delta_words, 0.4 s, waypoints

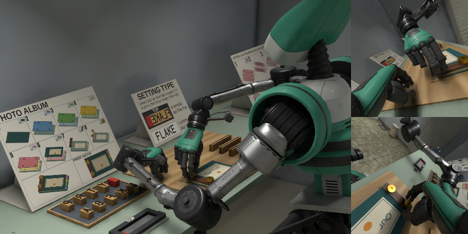R 55 702 1604, -1 100 -1, -44 -1 -90, 30, tips 15 24 124, 24 69 125, 7 69 125, -10 40 66, -21 40 59. L -41 716 1623, 32 86 40, -27 48 -83, 12, tips 15 -34 124, 21 -61 126, 4 -61 125, -12 -61 122, -28 -64 109. Base. Camera 1522, 0 31 95, 100 0 0

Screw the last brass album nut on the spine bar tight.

R left 2 down 2 away 1 ccw 54t500500500i500499500r500500500l500499501 L right 1 down 9 tipaway 0 open 18t498518503i500500500m500500500l500500500 B500500500
